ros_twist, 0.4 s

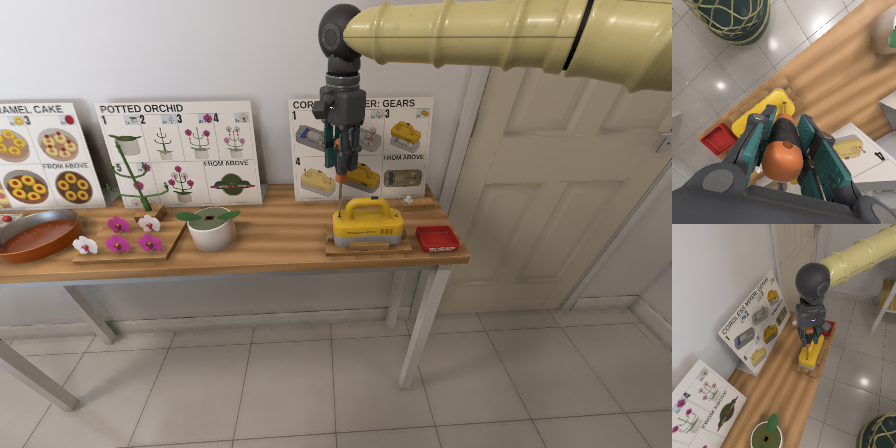R 717 93 236, 0 1 -100, 66 75 1, 30. Camera 136 13 514, 78 12 -61, 16 -99 0

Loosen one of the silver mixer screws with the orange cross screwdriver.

twist: {linear: {x: 0.001, y: 0.000, z: 0.005}, angular: {x: -0.01, y: -0.03, z: 1.90}}
gripper: {position: 0.021}
